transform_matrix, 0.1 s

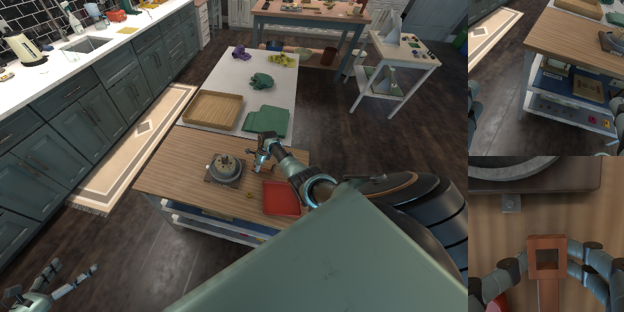R 528 -415 36, 7 9 -99, 73 -68 -1, 31, tips 0 -23 145, 12 25 146, -12 25 146. L 431 366 180, 65 -57 -50, -56 -81 18, 126, tips 0 75 145, 12 -74 147, -12 -74 147. Base. Head -30 52. Camera 118 -38 841, 53 -31 -79, -50 -87 0
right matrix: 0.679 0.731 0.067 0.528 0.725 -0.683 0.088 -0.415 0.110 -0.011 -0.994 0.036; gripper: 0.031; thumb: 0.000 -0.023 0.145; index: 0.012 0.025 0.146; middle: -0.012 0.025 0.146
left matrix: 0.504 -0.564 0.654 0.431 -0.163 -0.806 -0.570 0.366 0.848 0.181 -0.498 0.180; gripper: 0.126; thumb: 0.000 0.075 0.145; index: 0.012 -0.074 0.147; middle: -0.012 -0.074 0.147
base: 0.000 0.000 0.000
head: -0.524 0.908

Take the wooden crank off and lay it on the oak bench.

right matrix: 0.679 0.731 0.069 0.527 0.727 -0.682 0.080 -0.415 0.105 -0.004 -0.994 0.019; gripper: 0.016; thumb: 0.000 0.008 0.129; index: 0.012 -0.002 0.136; middle: -0.012 -0.002 0.137
left matrix: 0.503 -0.565 0.654 0.431 -0.163 -0.805 -0.570 0.367 0.849 0.181 -0.497 0.180
